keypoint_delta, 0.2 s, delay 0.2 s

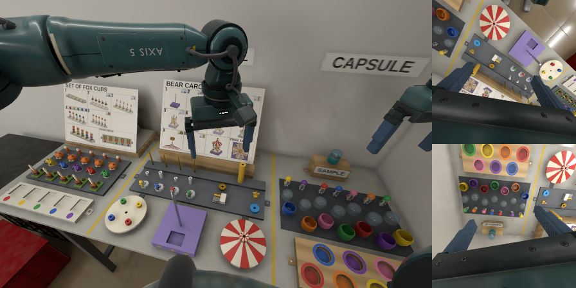R 388 243 284, -1 100 0, -100 -1 -8, 110. L 10 268 303, 0 100 0, -98 0 -17, 110. Base. Head -10 40. Camera 629, 0 64 77, 100 0 0

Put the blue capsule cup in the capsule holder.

R502541516487504454495496543 L500500500 E499500
